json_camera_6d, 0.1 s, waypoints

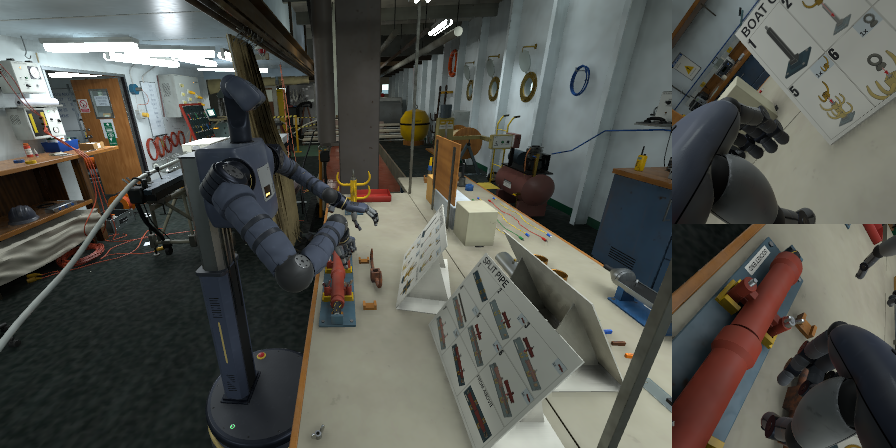R 36 149 1217, 24 91 33, 1 -34 94, 16, tips 15 25 124, 15 68 125, 6 44 74, -10 40 66, -21 39 59. L 145 7 1477, 44 82 38, -88 29 38, 63, tips 15 -8 124, 20 -86 125, 4 -86 125, -12 -87 121, -27 -88 110. Base. Camera 708, -3 -93 -37
{"right": {"position": [0.036, 0.149, 1.217], "rotation": [-0.970, 0.225, 0.093, 0.012, -0.338, 0.941], "gripper": 0.016, "thumb": [0.015, 0.025, 0.124], "index": [0.015, 0.068, 0.125], "middle": [0.006, 0.044, 0.074], "ring": [-0.010, 0.040, 0.066], "little": [-0.021, 0.039, 0.059]}, "left": {"position": [0.145, 0.007, 1.477], "rotation": [-0.195, 0.498, -0.845, -0.879, 0.294, 0.376], "gripper": 0.063, "thumb": [0.015, -0.008, 0.124], "index": [0.020, -0.086, 0.125], "middle": [0.004, -0.086, 0.125], "ring": [-0.012, -0.087, 0.121], "little": [-0.027, -0.088, 0.110]}, "base": [0.000, 0.000, 0.000]}

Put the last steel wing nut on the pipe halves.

{"right": {"position": [0.029, 0.167, 1.174], "rotation": [-0.943, 0.219, 0.251, 0.155, -0.379, 0.912], "gripper": 0.017, "thumb": [0.015, 0.024, 0.124], "index": [0.015, 0.069, 0.125], "middle": [0.006, 0.044, 0.074], "ring": [-0.010, 0.040, 0.066], "little": [-0.021, 0.039, 0.059]}, "left": {"position": [0.144, 0.007, 1.476], "rotation": [-0.194, 0.499, -0.845, -0.879, 0.294, 0.376], "gripper": 0.064, "thumb": [0.015, -0.007, 0.124], "index": [0.020, -0.086, 0.125], "middle": [0.004, -0.086, 0.126], "ring": [-0.013, -0.088, 0.121], "little": [-0.028, -0.090, 0.109]}, "base": [0.000, 0.000, 0.000]}
